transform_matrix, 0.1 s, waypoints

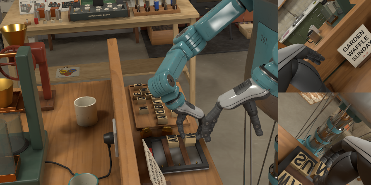R 360 -59 61, 6 -2 -100, -98 19 -7, 31, tips 15 24 124, 21 70 125, 4 70 125. L 416 341 312, 0 0 -100, -97 26 0, 96, tips 15 12 123, 21 -106 124, 4 -106 125. Base. Camera 834 1122 853, -23 -87 -44, -96 28 -5
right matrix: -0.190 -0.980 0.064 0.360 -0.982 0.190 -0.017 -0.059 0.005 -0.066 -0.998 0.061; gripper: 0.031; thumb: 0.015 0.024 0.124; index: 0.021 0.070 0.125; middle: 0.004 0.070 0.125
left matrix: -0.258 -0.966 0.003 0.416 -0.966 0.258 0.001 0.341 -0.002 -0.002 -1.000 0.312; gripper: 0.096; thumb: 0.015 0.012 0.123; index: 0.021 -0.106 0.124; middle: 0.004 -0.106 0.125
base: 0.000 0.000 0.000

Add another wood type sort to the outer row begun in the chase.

right matrix: -0.187 -0.980 0.065 0.359 -0.982 0.187 -0.018 -0.059 0.006 -0.067 -0.998 0.061; gripper: 0.016; thumb: 0.016 0.039 0.120; index: 0.020 0.060 0.122; middle: 0.004 0.064 0.123
left matrix: -0.258 -0.966 0.003 0.416 -0.966 0.258 0.001 0.341 -0.002 -0.003 -1.000 0.312
